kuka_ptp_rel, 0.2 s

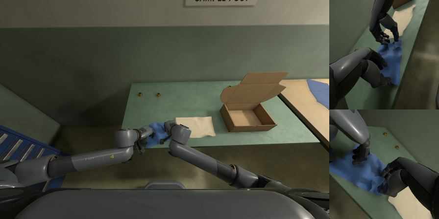R joints 8 31 -58 116 -6 -68 53, 433 -25 49, 1 1 -100, 96 28 1, 30, tips 17 24 123, 26 70 124, 6 70 125, -15 71 121. L joints 18 62 -70 127 6 -46 53, 394 98 44, -1 1 -100, -81 58 1, 35, tips 17 -21 124, 26 -72 125, 6 -72 125, -15 -72 121. Torso joints 736. Base. Head 0 52. Camera 125 0 684, 61 0 -79, 0 -100 0

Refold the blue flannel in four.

R: PTP_REL {A1 -0.18, A2 -0.17, A3 -0.21, A4 -0.76, A5 -0.41, A6 0.68, A7 0.20}
R: GRIP(29.5)
L: PTP_REL {A1 -0.60, A2 -0.83, A3 -0.24, A4 -1.45, A5 -0.86, A6 1.40, A7 -0.13}
